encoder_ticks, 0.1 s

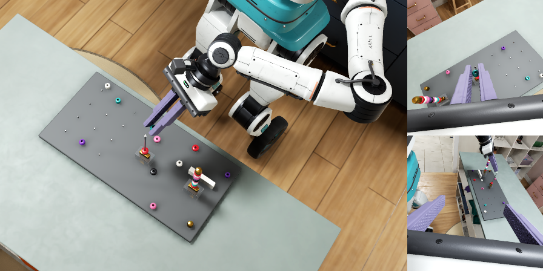R joints 80 90 -47 103 -36 88 -54, 365 -299 387, 21 80 -57, 98 -18 10, 128. L joints 101 39 -97 108 -116 67 63, 586 110 198, 62 -15 -77, -24 -97 0, 14. Torso joints 355. Camera 961 460 1344, -35 -20 -91, -69 72 11
2961,3076,1517,3221,1640,3047,1432,128,3201,2492,947,3282,726,2807,2762,14,355

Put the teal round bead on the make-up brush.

2960,3076,1517,3221,1640,3048,1432,128,3196,2482,948,3260,728,2801,2752,0,355
